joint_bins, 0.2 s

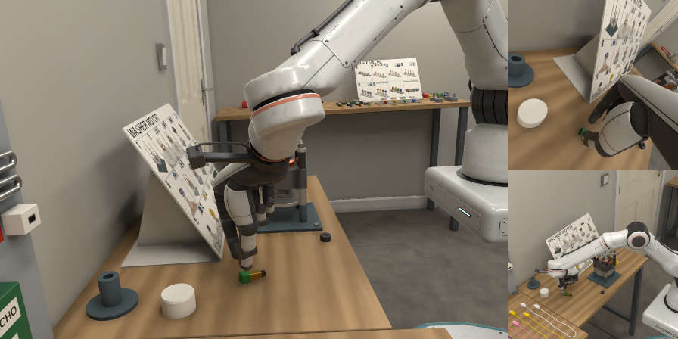R joints -37 42 80 -63 86 95, 642 269 855, 0 0 -100, 40 -92 0, 6, tips 22 47 176, 22 86 178, 9 62 106, -14 57 94, -30 56 85. Torso joints 470. Base. Camera 599 871 1165, 2 -96 -27, -100 0 -6

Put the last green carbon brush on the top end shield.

128 129 134 128 116 132 11 128 128 128 128 128 128 128 128 128 128 128 128 128 128 128 128 128 128 128
